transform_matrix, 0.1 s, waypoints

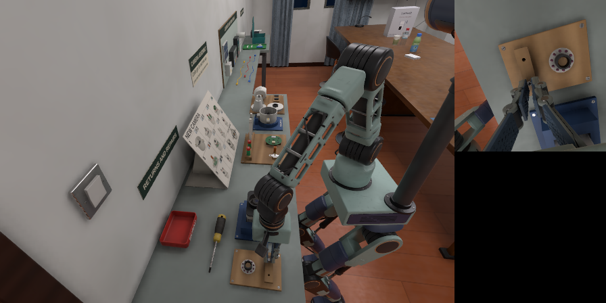R 370 296 46, -1 0 -100, 99 -14 -1, 8. Base. Camera 438 657 731, 7 -79 -61, -100 -3 -7
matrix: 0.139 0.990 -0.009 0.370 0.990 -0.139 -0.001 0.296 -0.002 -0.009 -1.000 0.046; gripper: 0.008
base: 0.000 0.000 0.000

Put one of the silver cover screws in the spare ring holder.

matrix: 0.138 0.990 -0.002 0.370 0.990 -0.138 -0.003 0.296 -0.003 -0.002 -1.000 0.040; gripper: 0.000
base: -0.001 0.000 0.000
